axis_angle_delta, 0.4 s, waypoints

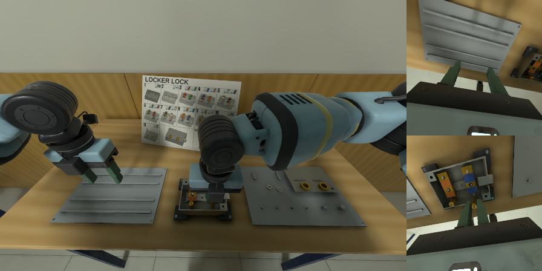R 380 -26 79, 0 0 -100, -1 -100 0, 13. L 411 261 126, 0 0 -100, 0 -100 0, 60. Base. Head 0 40. Camera 209 0 443, 77 0 -64, 0 -100 0

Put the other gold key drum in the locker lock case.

right position: 0.1 0.1 -0.9; gripper: 0.8
left position: 0.0 0.0 0.0
base: 0.0 0.0 0.0
